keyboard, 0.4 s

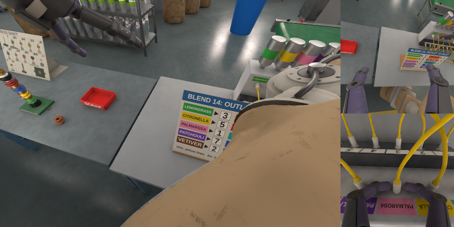R 565 474 490, 13 91 40, -95 0 30, 26, tips 0 -21 130, 0 21 131. L -135 147 288, 33 82 48, 94 -25 -22, 126, tips 0 75 146, 0 -74 147. Base. Head -45 52. Camera 648, 0 79 61, 100 0 0

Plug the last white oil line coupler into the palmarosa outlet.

R> a3 r59 s43 x1 L> s1
